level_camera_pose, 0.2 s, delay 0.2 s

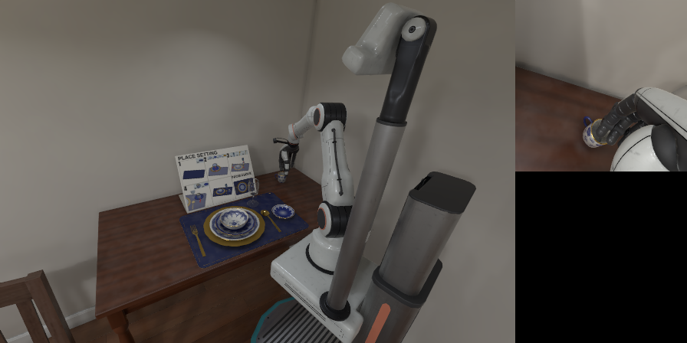R 194 652 1294, 2 98 -19, -11 19 98, 76, tips 21 18 177, 30 115 178, 6 115 178, -18 116 173, -39 119 155. Base. Camera 770, 2 46 89, 100 -4 0
R548663573502598481489519598076t500500500i500500500m500500500r500500500l500500500 B500500500

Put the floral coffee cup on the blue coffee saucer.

R548667590500600499464501593076r500499500
